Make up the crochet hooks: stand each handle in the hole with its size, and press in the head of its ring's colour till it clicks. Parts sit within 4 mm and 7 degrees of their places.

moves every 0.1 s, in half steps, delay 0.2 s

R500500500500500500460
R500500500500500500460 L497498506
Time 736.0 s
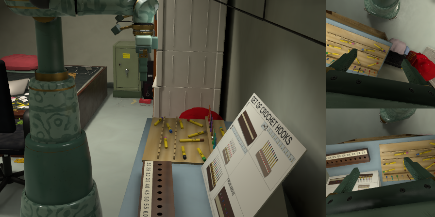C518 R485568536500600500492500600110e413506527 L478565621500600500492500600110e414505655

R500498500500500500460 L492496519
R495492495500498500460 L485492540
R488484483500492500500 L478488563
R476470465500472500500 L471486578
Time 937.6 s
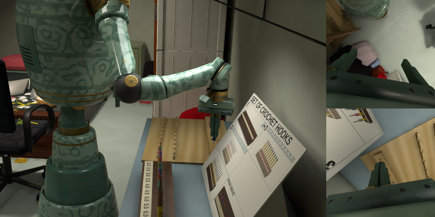C518 R541615532501600500405501531002e470570510 L438640691500600500439500579110e374590655

R399480398e389482481
R401482399498496502500e392482493
R401482401498496502500e401480500
R406482407498496502500e412482507
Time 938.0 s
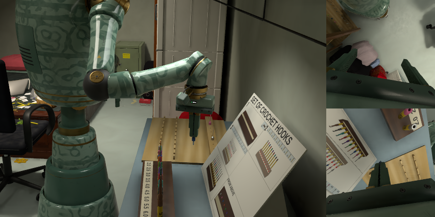C518 R521609512500600501404500528002e447566505 L438640691500600500439500579110e374591655

R422486423500496500500
R443490443
R463494464
R479496480
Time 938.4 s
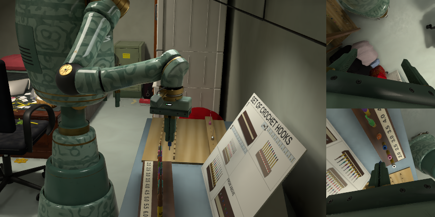C518 R504606495501600501403500525002e433563507 L438640691500600500439500579110e374590655

hold
R498500498
hold
hold
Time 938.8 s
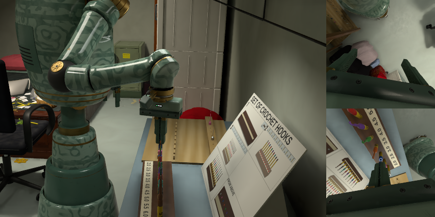C518 R500605491500600500403500525002e430562507 L438640691500600500439500579110e374590655

hold
R500506500
R500514500
R500520500
R500520500e504520518
R500522500
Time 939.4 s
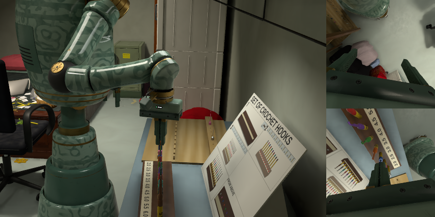C518 R500607491500600501403500525002e431564508 L438640691500600500439500579110e374590655

R500526500
R500526500
R498526500
R498522500
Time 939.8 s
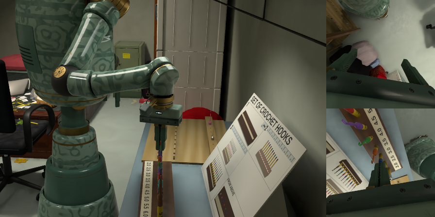C518 R500611491500600500403500525002e432567511 L438640691500600500439500579110e374590655

R500520500
R500512500
R500504500
R500496500
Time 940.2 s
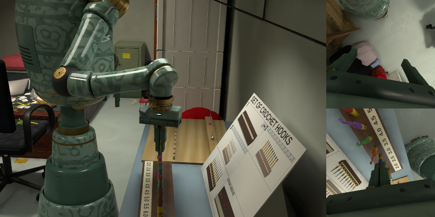C518 R500612491500600500403500525002e432567511 L437640691500600500439500579110e374590655

R500490500e501496496
R500488500e502498498
hold
hold
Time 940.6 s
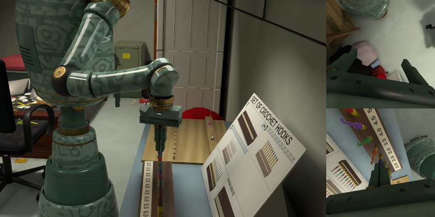C518 R500610491500600500403500525002e431566511 L438640691500600500439500579110e374591655

R500500500
hold
R500504500
R500508500500500500516
hold
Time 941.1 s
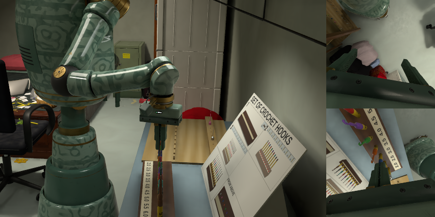C518 R500610491500600500403500525002e431567511 L438640691500600500439500579110e374590655

hold
R498500500
R500500502
R504496514
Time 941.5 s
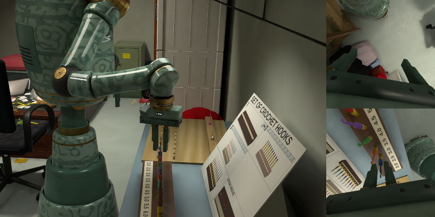C518 R500611491500600500403500525018e431567511 L438640691500600500439500579110e374590655

R512492533
R527492569
R541498602e530508494
R551508623500502500500e546520500
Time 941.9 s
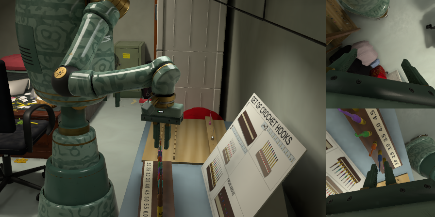C518 R503610498500600500403500525018e432566510 L438640691500600500439500579110e374590655

R558518628e561526505
R558520630e574526509
R558520630502502500512e583528516
R558520630502504500500e592530525
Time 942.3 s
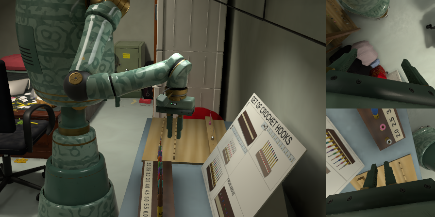C518 R514613524500600500403500526018e444571511 L438640691500600500439500579110e375591655

R560522630e595532537
R560522630502504500500e597532551
R558520630e595530565
R558520632e588528580
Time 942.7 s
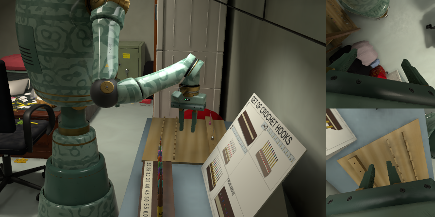C518 R526618551499600500404500529030e463577518 L438640691500600500439500579110e374591655

R558520632500502498500e582526593
R558520632500504498500e575522604
R558520632e568514611
R558522630502502500500e564504611
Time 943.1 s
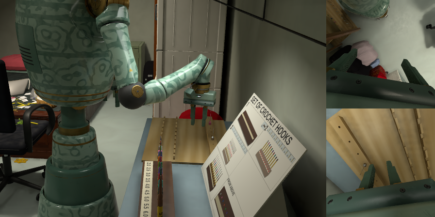C518 R538623577500600499405500531030e481583536 L438640691500600501439500579110e374591655

R554524626e558494608
R545522607
R533518585
R519512554502500498500
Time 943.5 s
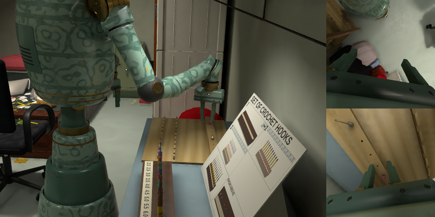C518 R549628602499600499405499532030e493582558 L438640691500600500439500579110e374591655

R510508529
R505504511
hold
hold
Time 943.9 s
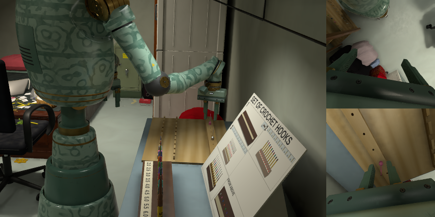C518 R552630610500600500405500532030e496580564 L438640691500600500439500579110e374591655

hold
hold
hold
R498500500
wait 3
R498506500
R498510500
R498508498
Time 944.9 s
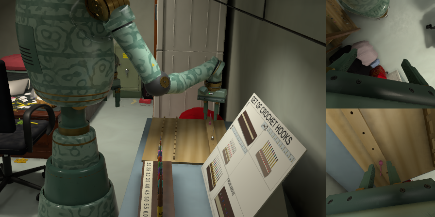C518 R552630610500600500405500532030e496580564 L438640691500600500439500579110e374591655

R500502498500500500470
hold
hold
hold
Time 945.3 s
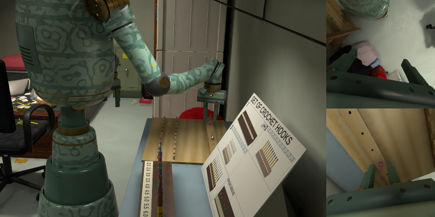C518 R552631610500600500405500532002e496580564 L438640691500600500439500579110e374591655

R500498500
R500488500
R498476498
R492454483
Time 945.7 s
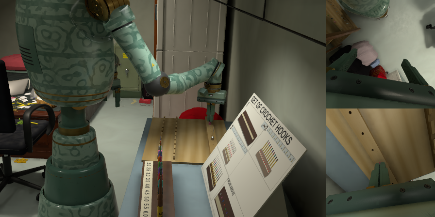C518 R552630610500600500405500532001e496580564 L438640691500600500439500579110e374591655

R481442460
R467448425
R453464395e460512406
R445474378500498500500e470488357
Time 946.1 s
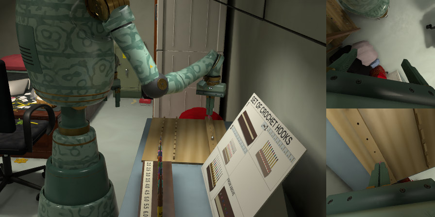C518 R548620602500600500405500532001e492582558 L438640691500600500439500579110e374591655

R440478374e469472345
R440480374498498502500e453468365
R441480378499496504500e436472389
R441478378e424470405
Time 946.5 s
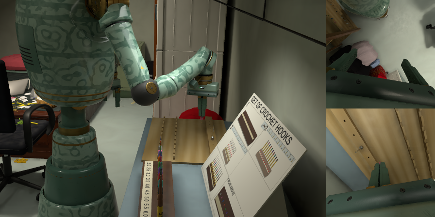C518 R536615577501600501405501531001e484579530 L438640691500600500439500579110e374591655

R441480376e411472418
R442480374498498500500e403472433
R443480376498496500500e397474448
R443478376e397474464
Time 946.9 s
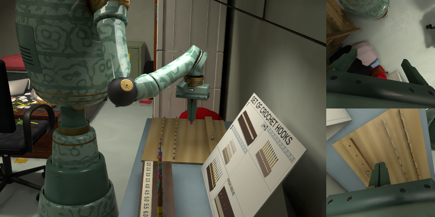C518 R525611552500600501404500529001e466574513 L438640691500600500439500579110e374591655

R443478376498496502500e401474478
R442480374e406476487
R443480376e415478496
R443482380498498500500e426482503
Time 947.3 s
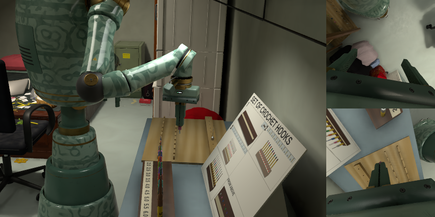C518 R513606527500600501404500526001e445569508 L438640691500600500439500579110e374590655

R446486388e440486507
R457496409e459494511
R467504431e475502513
R481510460e488508514
